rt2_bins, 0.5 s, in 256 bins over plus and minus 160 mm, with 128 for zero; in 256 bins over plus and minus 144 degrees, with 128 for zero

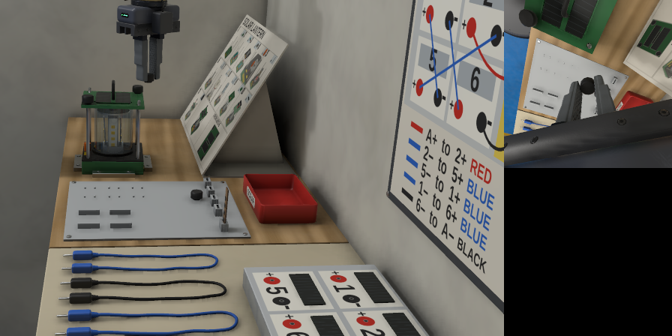R 501 -62 1005, 1 -1 -100, 76 65 0, 20. Base. Camera 425 -1413 1283, 19 93 -31, 98 -18 7

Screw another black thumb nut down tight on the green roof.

0 115 157 112 128 128 151 255 128 128 128
